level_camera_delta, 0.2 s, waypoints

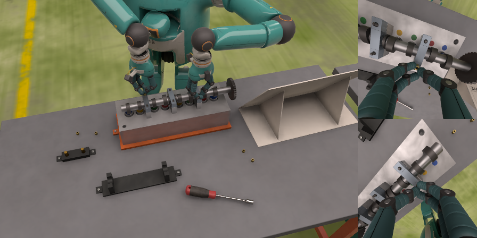R -129 814 781, 0 100 -1, -88 1 47, 0, tips 0 -3 143, 12 7 146, -12 5 145. L 67 818 765, 0 100 0, 88 -1 47, 0, tips 0 8 145, 12 -10 147, -12 -3 145. Base. Camera 991, -1 78 62, 100 1 0

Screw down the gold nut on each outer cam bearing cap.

R503503502501499500501t500501499i500495498m500497499 L500500500500500500500t500499499i500505498m500498501 B500500500
